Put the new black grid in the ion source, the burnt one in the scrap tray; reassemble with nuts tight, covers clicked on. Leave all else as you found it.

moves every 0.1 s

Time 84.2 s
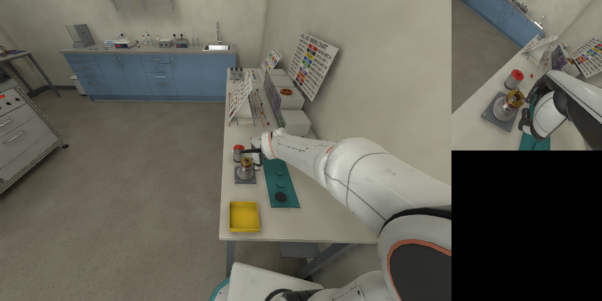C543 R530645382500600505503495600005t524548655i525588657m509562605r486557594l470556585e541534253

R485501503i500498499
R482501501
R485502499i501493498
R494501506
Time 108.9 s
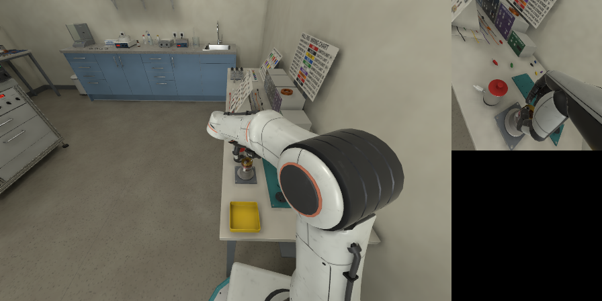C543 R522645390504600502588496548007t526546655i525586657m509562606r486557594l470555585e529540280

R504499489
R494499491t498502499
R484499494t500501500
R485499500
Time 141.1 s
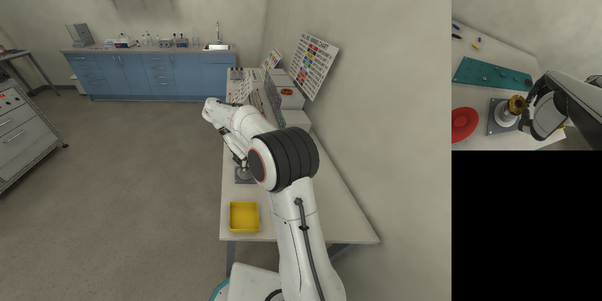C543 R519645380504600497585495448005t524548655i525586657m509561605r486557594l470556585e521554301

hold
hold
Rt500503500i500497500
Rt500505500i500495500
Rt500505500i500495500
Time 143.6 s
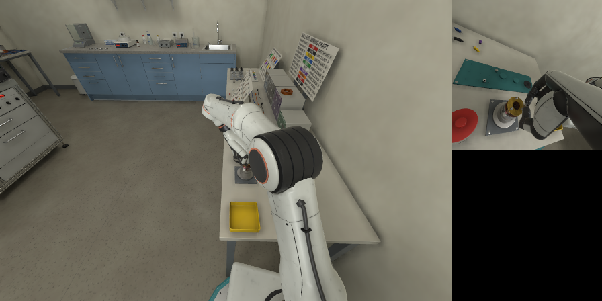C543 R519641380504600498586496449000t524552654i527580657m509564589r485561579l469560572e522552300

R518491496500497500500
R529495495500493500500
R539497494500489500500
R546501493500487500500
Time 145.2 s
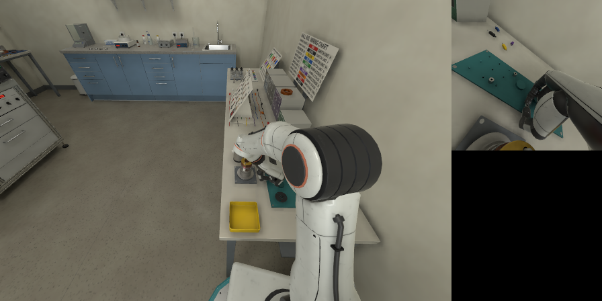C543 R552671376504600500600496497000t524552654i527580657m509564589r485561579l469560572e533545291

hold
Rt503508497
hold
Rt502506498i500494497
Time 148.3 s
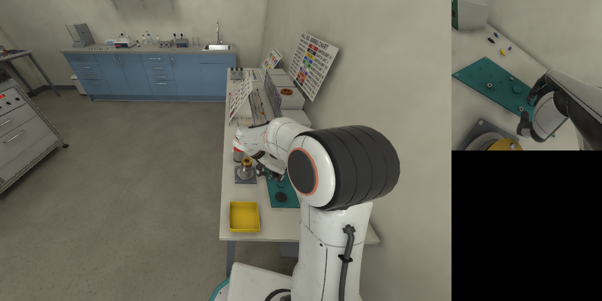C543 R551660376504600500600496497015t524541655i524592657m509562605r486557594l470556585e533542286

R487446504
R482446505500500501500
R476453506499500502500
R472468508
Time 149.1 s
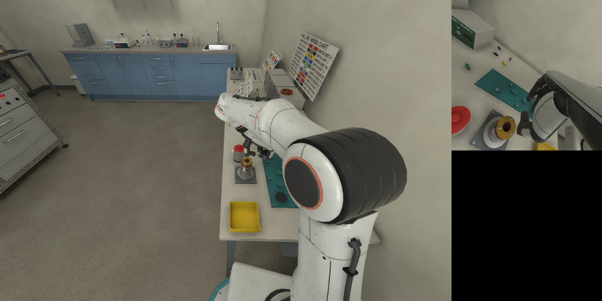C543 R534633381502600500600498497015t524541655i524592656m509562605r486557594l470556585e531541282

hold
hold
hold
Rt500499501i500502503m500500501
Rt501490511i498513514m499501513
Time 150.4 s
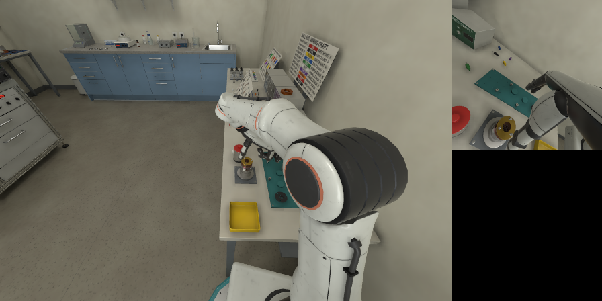C543 R535634381502600500600498497136t521484675i533646678m508648677r486557594l470556585e531541282

hold
R494499501t500505501i501500500m500498500
R487499503t500511501i500494500m500492500
R479501505500500501500t500514501i500489500m500487500
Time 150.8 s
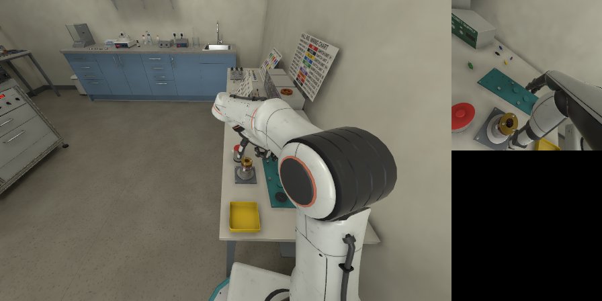C543 R530634383502600500600498497129t522492676i534641679m508643677r486557594l470556585e529542284

R476502507t500513500m501487500
R481506505500500501500t500512500i500490499m501487500
R487510503t500513500i500489500m500487501
R494513501t500515500i500488500m500487501
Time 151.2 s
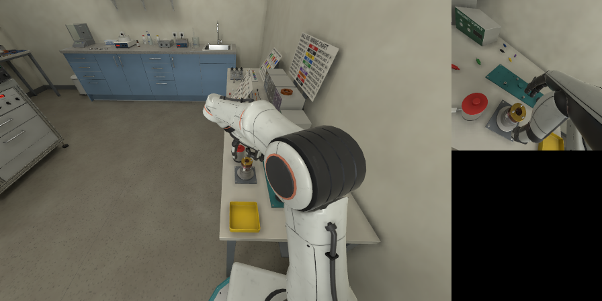C543 R522637385501600499600499497097t522509677i533627678m509626678r486557594l470556585e526544288

R498514500501500501500t500513500i500487500m500488500
R500515499t500511500i500488500m500488500
R501512499t500510500i500488500m500488500
R501507499t500499500i500499500m500499500
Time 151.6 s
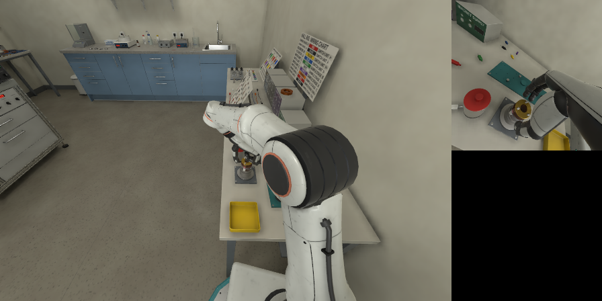C543 R522643385501600500600499497067t522523677i533612678m509611678r486557594l470556585e525545290

Rt500504500i500498500m500498500r500500498l500500498
Rt500501500i500496500m500496500r499500500l500499500
Rt500504500i500495500m500495500
Rt500503500i500495500m500496500r500500501l500500501
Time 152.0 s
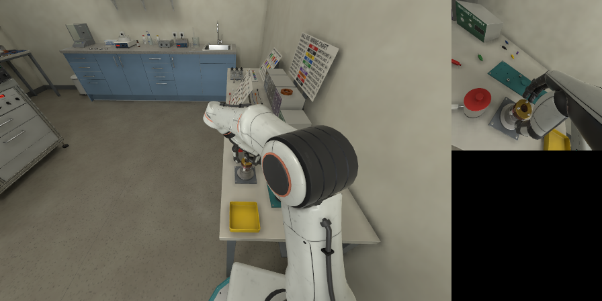C543 R522644385500600500600500497063t522524677i533609678m509608678r486557593l470555585e525545290

Rt500505500i500498500r500501500l500501499
Rt500501500i500498500m500497500l501500500
R501498499t500504500i500495500m500495500
R501498500t500504500m500495500
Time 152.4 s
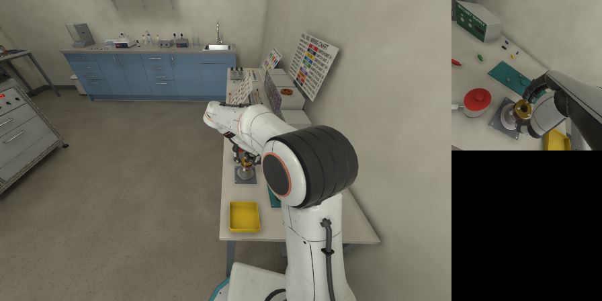C543 R522643385500600500600500497055t522528677i533604678m509603678r486557593l470555585e525545290

Ri500495500m500495500
Rt500504500i500495500m500495500
Rt500499500i500495500m500499500
Rt500501500i500499500m500499500
Rt500506499i500499499m500498499r500500498l500501498
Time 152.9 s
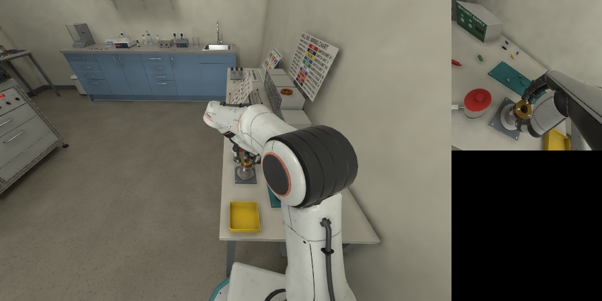C543 R522643386500600500600500497050t522529677i534600678m509600678r486557593l470555585e525545290

Rt500509498i500498499m500496498r500500496l501500496
Rm500497499r500500496l501501496
Ri499496500m500496499r500500496l501501496
Rr500500496l501501496
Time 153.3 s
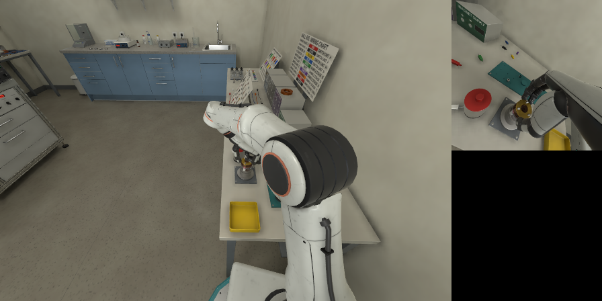C543 R522643386500600500600500497048t521531676i534601678m509600678r486557589l470556580e525545290

Rt501507499r500501496
Rr500501496l500501497
Rr500501496l500501497
hold
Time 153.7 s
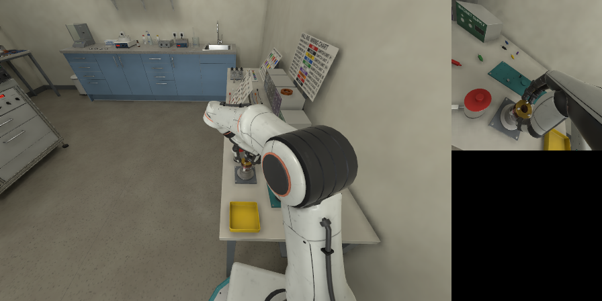C543 R522643386500600500600500497048t522531676i533600678m509600678r486558584l470558576e525545290

Rr499501496l500501497
R501497499
R501496499
R501494499r500502499l500501499
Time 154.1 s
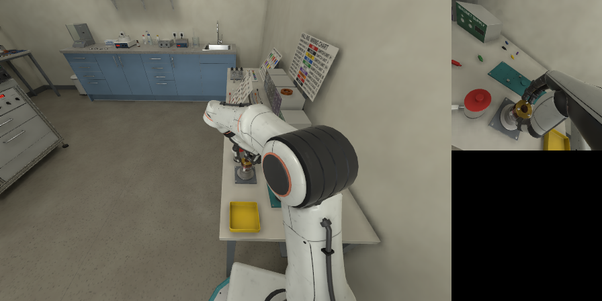C543 R522643386500600500600500497048t522531676i533600678m509600678r486559580l469559573e525545290

R501493499
R501492499
R501491499
R503489499
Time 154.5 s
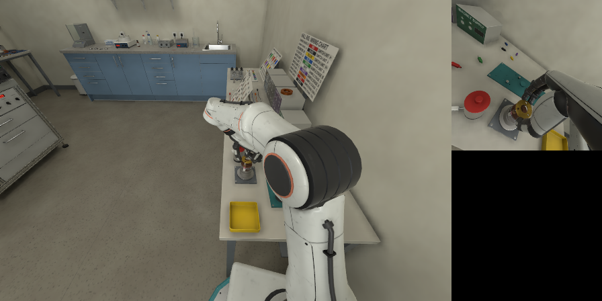C543 R522640386500600500600500497048t522531676i533600678m509600678r486560580l469560573e525545289

R507487499
R515488499
R524491499
R536495499
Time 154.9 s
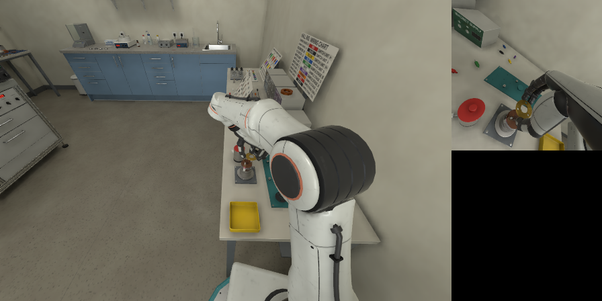C543 R528635386500600500600500497048t522531676i533600678m509600678r486560580l469560573e528543287

R547499499
R553509499
R553520499
R546533499
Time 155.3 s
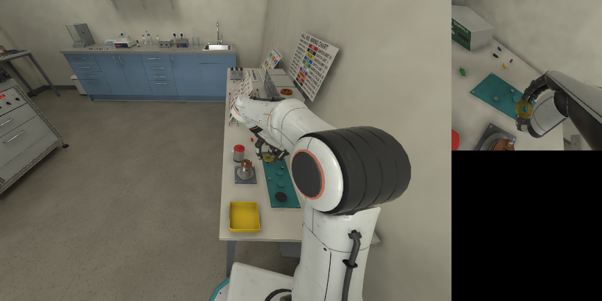C543 R549639386499600499600501497048t522531676i533600678m509600678r486560580l469560573e534542285

R539541499
R531542500
R526539499
R519530499
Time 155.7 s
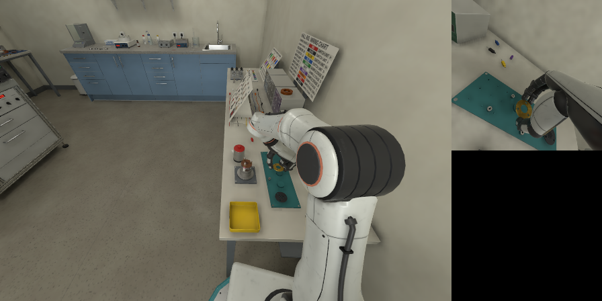C543 R564657386499600499600501497048t522531676i533600678m509600678r486560580l469560573e538544290

R512522499
R506515499
R502512499
hold
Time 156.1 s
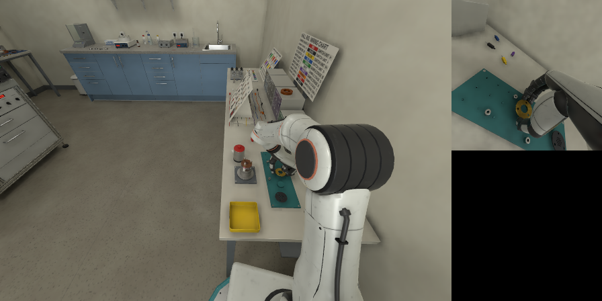C543 R568665386500600500600500497048t522531676i533600678m509600678r486560580l469560573e539546294

R500501499
hold
hold
Rt500504500i500498500m500498500
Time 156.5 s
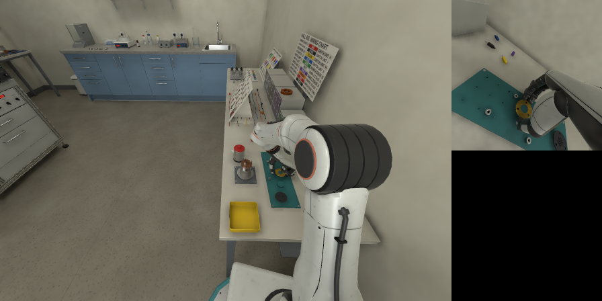C543 R567666386500600500600500497048t522531676i533600678m509600678r486560580l469560573e539546294

Rt500501500i499500500m500499500
Rt500499500i500501500m500501500
Rt500499500i500502500m500502500
Rt500498500i500503500m500503500
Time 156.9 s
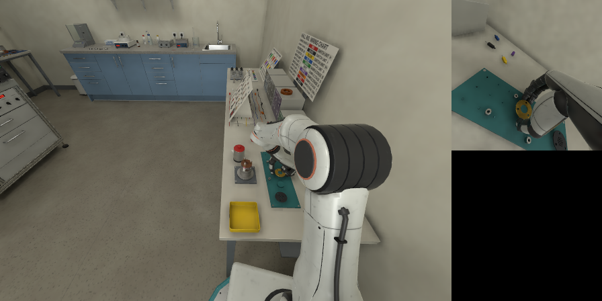C543 R567666386500600500600500497051t522529676i533601678m509601678r486560580l469560573e539546294

Rt500497500i500504500m500504500
Rt500493500i500509500m500508500r500499502l501497503
Rt500494500i501509500m500509500r500497509l500498504
Rt500497500i501508500m500508500l501497508
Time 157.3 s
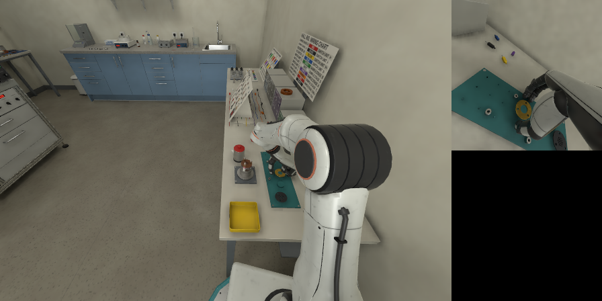C543 R567666386500600500600500497066t521523676i534610678m509609678r486558585l469557576e539546294

Rt500501500r500499505l500500505
Ri500501499r500500503l501500503
Rt500502500i500501499m500502500r500500505l501499505
R501496499t500506500i500497500m500498500r500500504l501499503
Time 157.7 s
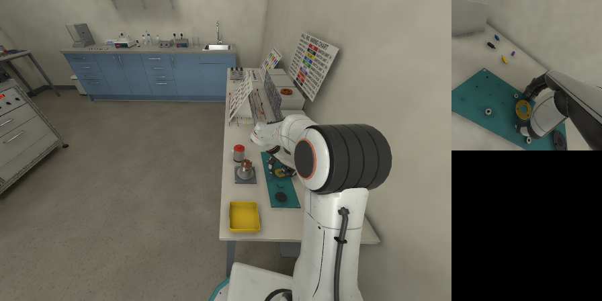C543 R567666386500600500600500497067t522524676i534612677m509612678r486557592l470556583e539546294

R501492499t500508499i499496500m500496499r500501497l501500498
R500487499r500500496l501501496
R500482498t500496500i500498500m500498500r500500502l500500502
R500484498m500500501r500500503l500498504
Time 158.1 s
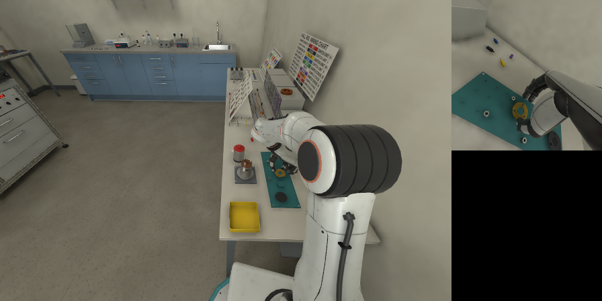C543 R567660386500600500600500497059t522529676i533608678m509608677r486557591l470556582e539545292

R501492499r500500503
Rr500500502l500500501
hold
hold
R500499499t500498501i500502501m500499500
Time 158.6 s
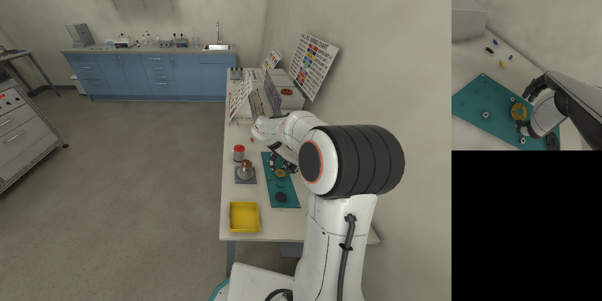C543 R568659386500600500600500497062t521525676i534608678m509609678r486557594l469555584e539544291

Rt499490502i497509502m499487495
Rt500477502i495523502m498464471
Rt501473501i494534499m499456443
Rt501475498i492529496m501472444
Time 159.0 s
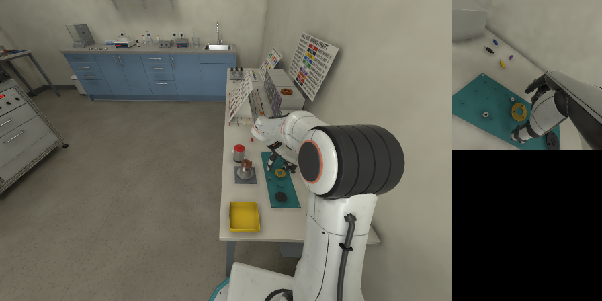C543 R567659386500600500600500497083t522499679i528639679m507566634r486557594l469555584e539544291

Rt501485497i493516496m502490461
Rt500489497i495504498m501499484
Rm500499492
hold
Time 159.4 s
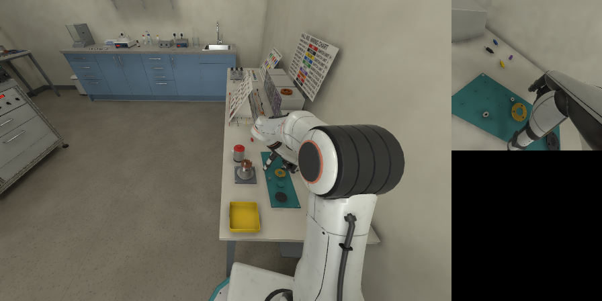C543 R568659386500600500600500497097t522485675i522645677m509562607r486557594l469555584e539544291

hold
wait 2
R500492499500498500500t499510502i499496501
R500482499500497500500t499515502i499490501
R500471498500495500500t500516501i500490500
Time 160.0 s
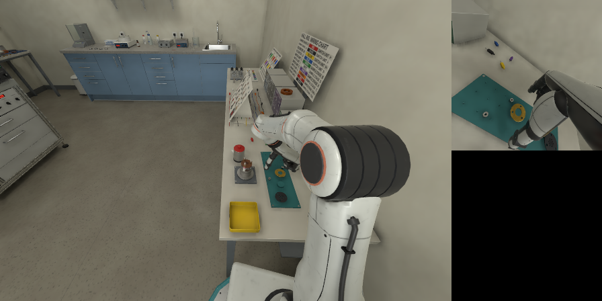C543 R567655386500600500600500499085t521493677i521638679m508562606r486557594l469555584e539543289

R500463498500494499500t500511500i500493499
R498458499501493499500t500509500
R493459500500492499500t500511500i500495499
R484468500500491499500t500511500i500490500
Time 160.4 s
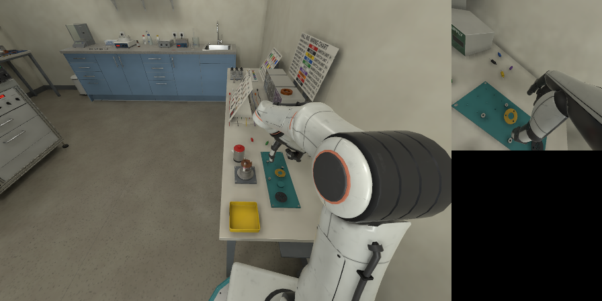C543 R566639386501600500599499510067t521508677i521630678m508562606r486557594l469555584e539539280

R473480500500491500500t500509500i500490500
R460491501500491500500t500508499i500490500
R451496503500491499500t500509495i500490498
R445499503500490499500t500509490i500489492
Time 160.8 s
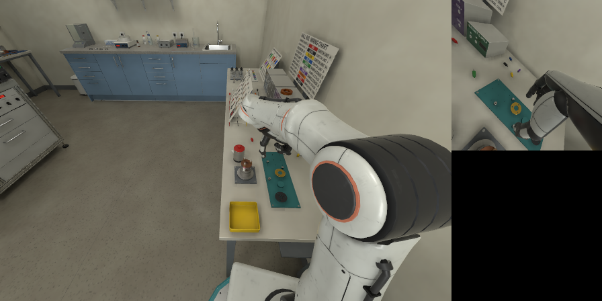C543 R549633387503600501597497524048t521520676i521616678m508562606r486557594l469555584e536538276

R446501503500490500500t501510483i501488484
R448502502500489500500t501506487i502489481
R452504502500489501500t501503491i502490487
R463512501500490501500t501507494i501490494
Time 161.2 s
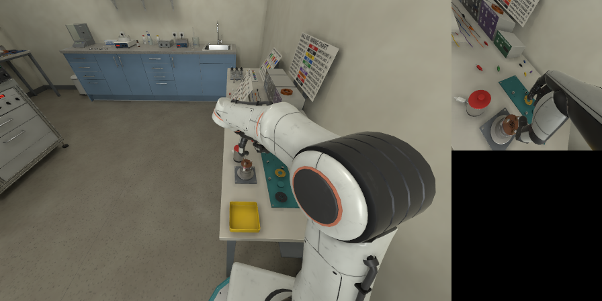C543 R527634389504600501592495539030t523530659i523600658m508562606r486557594l469555584e531539277

R476520501500493501500t502512496i501491499
R489521500501495501500
R497517500501496501500t501506499i501495500
R501510499t500503499i500495499
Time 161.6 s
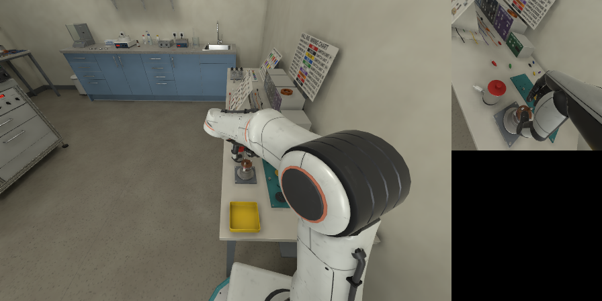C543 R520642389505600502588495547014t524541655i525591657m509562606r486557594l469555584e528540279

Rt500501499
Rt500501500i500497500
R501500499t500502500
R501506499t500504500
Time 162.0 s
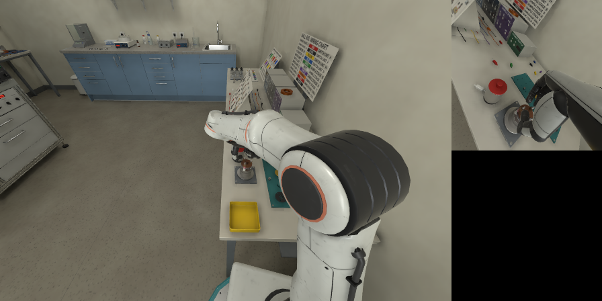C543 R520643389504600502588495548011t524543655i525588657m509562606r486557594l469555584e528540279

R501512499t500502499i500497499m500500499r500500499
R501514499t500501500i500499499m501500500r499500500
R501513499i500498499m501500500
R501508499t500502499i500496498m500500497r500500497l501500498
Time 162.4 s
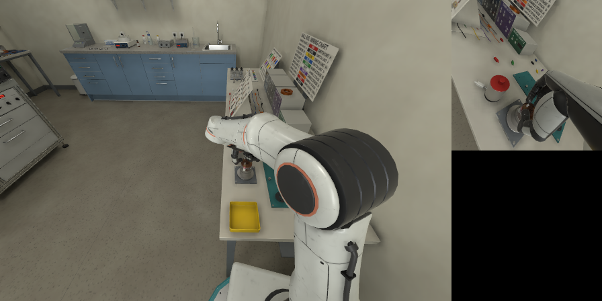C543 R520649389504600502588496547008t524545654i525587656m509562605r486557594l469555584e527541281

Rt500501500i500500501m499500501r501500500l501500500
Ri500501501m499500501r500500501
hold
Rl500500501
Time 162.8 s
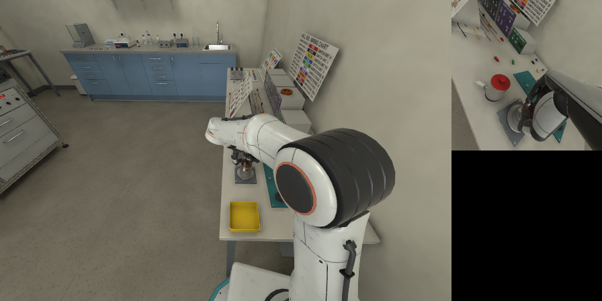C543 R520650389504600502588495548006t524547654i525586656m509562605r486557594l470555584e527541282

Rt500502500i500498500
Rt500505500i500495500
hold
Ri500499500
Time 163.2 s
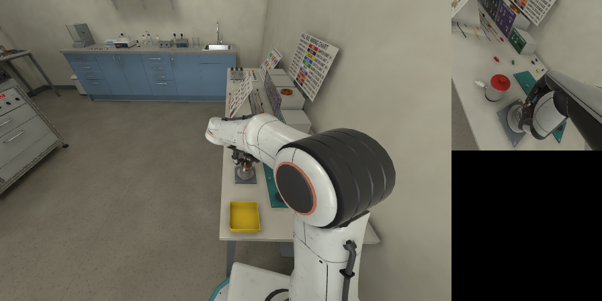C543 R520650389504600502588495548000t524551654i525583657m509561605r486557594l470555585e527541282

Rt500503501i500501500
hold
Rt500503500
Rt500504500
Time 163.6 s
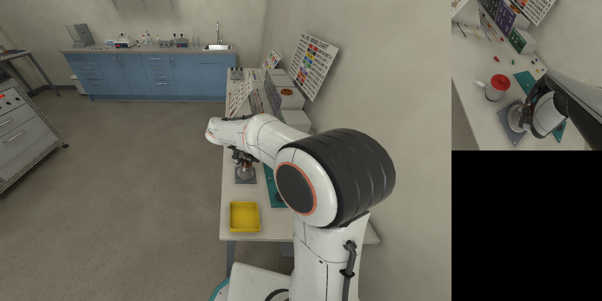C543 R520650389504600502588496548000t525553655i526584657m509562605r486557594l470555585e527541282

hold
Rt500500499i500497499m500500499r500500499l501500499
R501500499t501502498i501494498m500500496r500500496l501501497
Rt501505496i501492496m500500495l501501496
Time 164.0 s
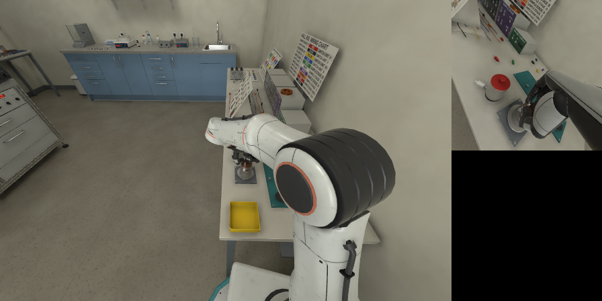C543 R520650389504600502588495548000t525554654i526583656m509562603r486557592l470556583e527541282

Ri501494497m500500495r500500496l501501496
Rt501506497i501494497m500500495r500500496l501501496
Rm500500496r500500496
R501497499m500500496r500501496l500501497
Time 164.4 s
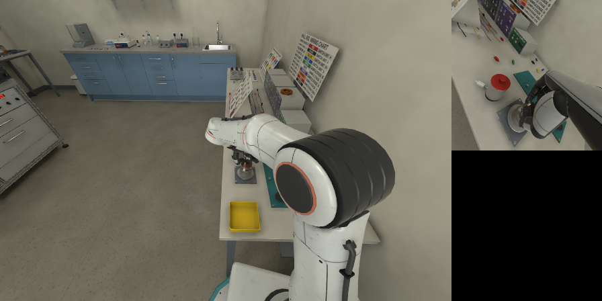C543 R520650389504600502588496548000t525555653i526582656m509562597r486557587l470557578e527541282

R501495499m500500496r500501496l500501497
R501490499
R501486499m500500496r500501496l500501497
R501482499
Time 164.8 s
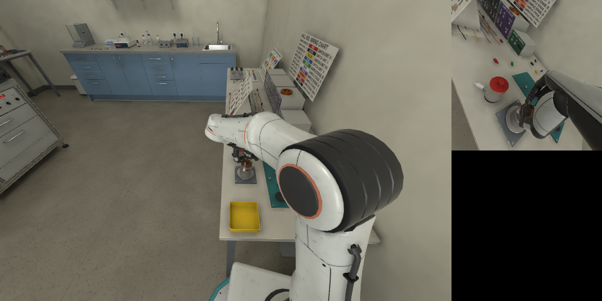C543 R520646389504600502588495548000t525555653i526582656m509562592r486558582l469559575e528541280

R503482500500501500500m500501497r500501497l500501497
R507486504m500502498r499502498
R513493508500502500500
R521497514500506500500
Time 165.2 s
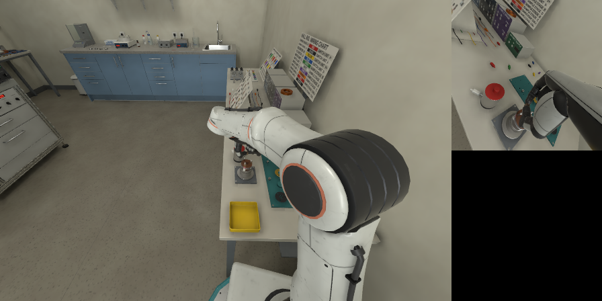C543 R524641392504600502589496545000t525555653i526582656m509564590r486560580l469559572e529540280

R529499520500511500500
R536503526500513500500
R540510529500514500500
R539521529500515500500
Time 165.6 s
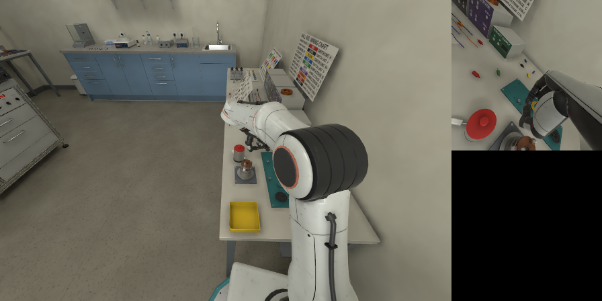C543 R539644404504600500597497526000t525555653i526582656m509564589r485560580l469559572e530546292

R535532525501515500500
R528539520501514499500
R523540517501513499500
R519536513501511499500
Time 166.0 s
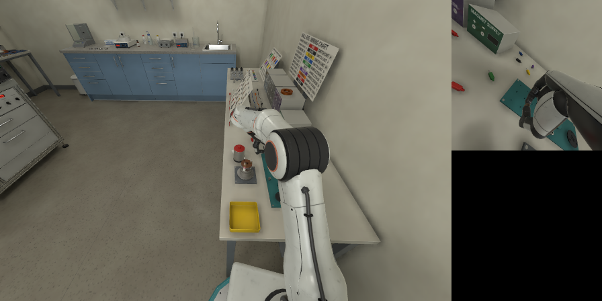C543 R551661413504600499600496505000t525555653i526582656m509564589r485560580l469559572e531558309

R515530510501508499500
R511521506501506500500
R506514503501504500500
R503509501
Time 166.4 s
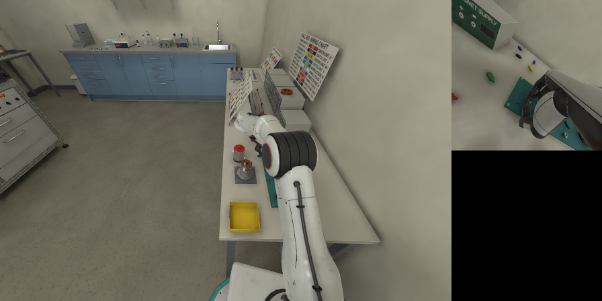C543 R555670415504600499600496497000t525555653i526582656m509564589r485560580l469559572e532566317

R501508500
R501505500
hold
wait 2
Rt500503499i500497499
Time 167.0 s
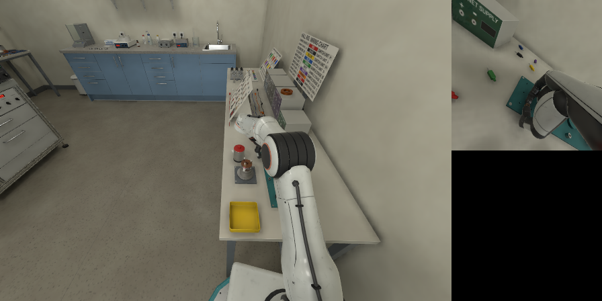C543 R555672416504600499600496497000t525555653i526582656m509564589r485560580l469559572e532567318

R500498498t500499500i500499500
Ri500501500
Rt500498500i500502500
Rt500498500i500503500
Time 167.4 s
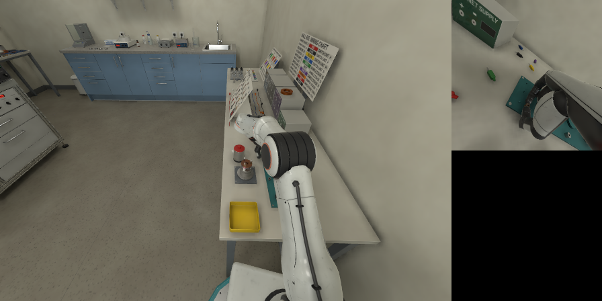C543 R555672415504600499600496497000t524553654i526583656m509564589r485560580l469559572e532567317

Rt500497500i500503500
Rt500496500m500500502r500499501l500499501
Rt500496500m500499507r500498506l500499502
Rm500499508r500499505l501497507
